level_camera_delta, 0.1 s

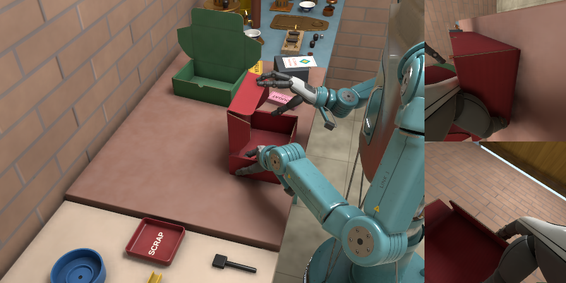R 129 687 1019, -93 37 8, -37 -93 3, 96, tips 15 -12 123, 22 106 124, 4 108 125. L 41 826 870, -75 65 16, -30 -11 -95, 3, tips 15 -35 124, 21 -53 126, 4 -53 125. Base. Camera 849, -3 64 77, 100 5 0

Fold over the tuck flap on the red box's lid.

R484513503500500499500t500500501i499500499m500498500 L499510497501501505497t504469486i498523488m501509495
